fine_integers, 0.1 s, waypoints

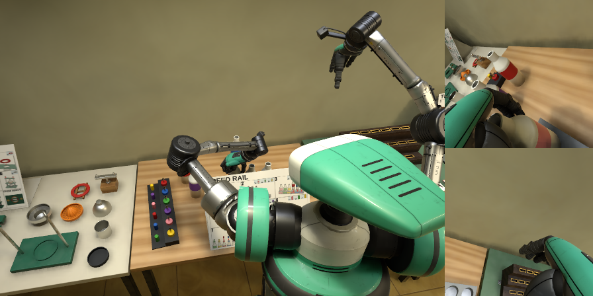R 497 -58 606, 0 0 -100, 100 -9 0, 96, tips 15 -12 123, 21 106 124, 4 106 125, -13 107 122, -28 104 102. L 469 268 145, 0 -1 -100, -25 -97 1, 48, tips 15 -15 124, 24 -77 125, 6 -78 125, -10 -43 55, -22 -42 51. Base. Camera -404 235 1049, 75 7 -66, 10 -100 0
49667,-5779,60566,-23155,-21208,71,9600,1495,-1203,12306,2111,10564,12424,395,10633,12533,-1255,10668,12163,-2815,10436,10223,46948,26820,14465,31070,-3988,44,4786,1514,-1476,12428,2377,-7724,12533,588,-7799,12521,-1000,-4323,5547,-2182,-4180,5079,0,0,0

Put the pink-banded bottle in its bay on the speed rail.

49696,-5743,60600,-23080,-21333,70,9600,1492,-1200,12307,2113,10562,12425,393,10631,12533,-1256,10666,12164,-2815,10434,10224,46913,26787,12676,31095,-3760,56,3372,1701,-3997,11916,2250,-6509,12335,614,-6475,12138,-1013,-4353,5523,-2141,-4179,5081,-11,51,2
